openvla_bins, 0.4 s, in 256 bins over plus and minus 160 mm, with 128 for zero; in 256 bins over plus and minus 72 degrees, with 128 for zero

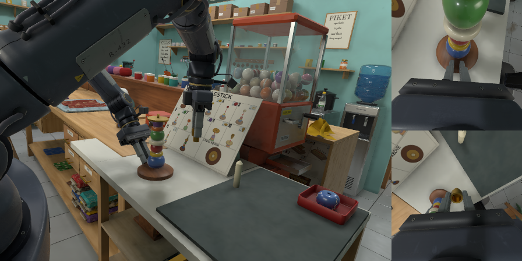R 2 2 693, -9 96 26, 20 27 -94, 28. L -169 98 824, 46 87 -17, -59 16 -79, 13. Base. Camera 355, 9 -96 -26

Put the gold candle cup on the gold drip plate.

109 100 134 130 101 121 39 128 128 128 128 128 128 29 128 128 128
